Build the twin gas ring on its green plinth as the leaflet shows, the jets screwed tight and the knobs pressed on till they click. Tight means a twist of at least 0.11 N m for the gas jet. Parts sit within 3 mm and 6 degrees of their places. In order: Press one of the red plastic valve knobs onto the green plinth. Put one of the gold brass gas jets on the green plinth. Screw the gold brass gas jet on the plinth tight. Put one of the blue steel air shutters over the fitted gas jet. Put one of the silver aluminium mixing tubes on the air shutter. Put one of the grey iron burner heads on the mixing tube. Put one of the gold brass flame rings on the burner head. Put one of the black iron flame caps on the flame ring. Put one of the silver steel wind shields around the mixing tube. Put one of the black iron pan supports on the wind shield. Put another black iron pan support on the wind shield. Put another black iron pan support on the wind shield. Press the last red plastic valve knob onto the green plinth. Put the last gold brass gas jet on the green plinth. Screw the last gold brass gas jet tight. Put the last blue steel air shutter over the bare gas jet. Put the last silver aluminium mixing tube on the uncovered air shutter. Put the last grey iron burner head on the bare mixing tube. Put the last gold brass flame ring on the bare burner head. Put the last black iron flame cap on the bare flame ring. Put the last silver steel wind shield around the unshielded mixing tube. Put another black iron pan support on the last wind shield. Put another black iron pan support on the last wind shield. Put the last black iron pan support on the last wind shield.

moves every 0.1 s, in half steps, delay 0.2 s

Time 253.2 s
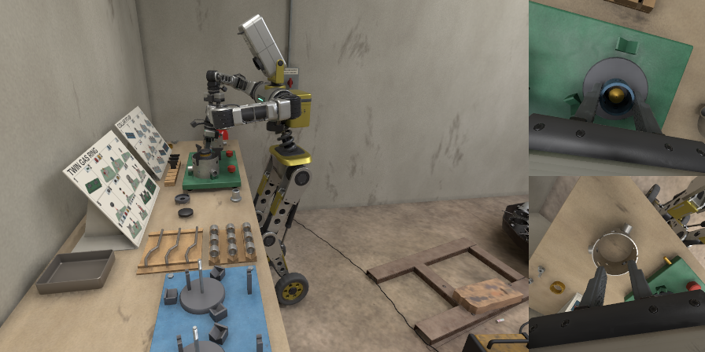C523 R434596684500600500590500456032e464556747 L431628614480598497486500599044e462568546

hold
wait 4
L500500500500500500518
hold
hold
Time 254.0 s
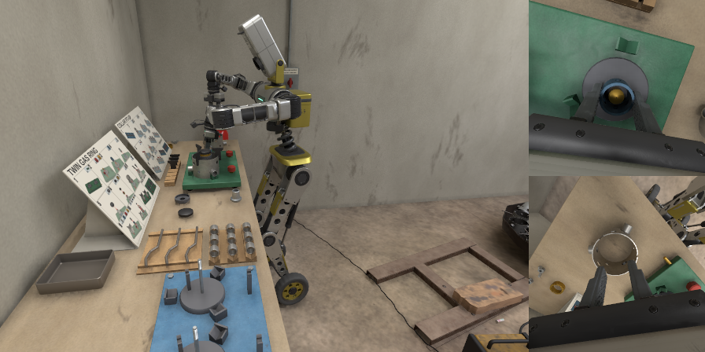C523 R434596684500600500590500456032e464556747 L431629614480598497486500599044e462568546

hold
hold
L500488500
L501472499
L510456490
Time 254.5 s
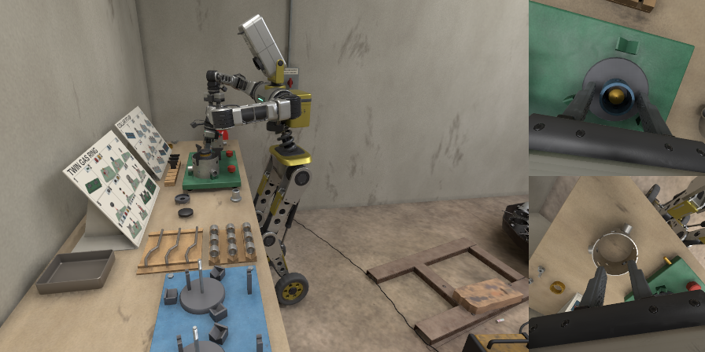C523 R434596684500600500590500456032e464556747 L431629614480598497486500599062e462568546

L521446475
L541454454500496497500
L562474432501494496487
L574490419501492493500
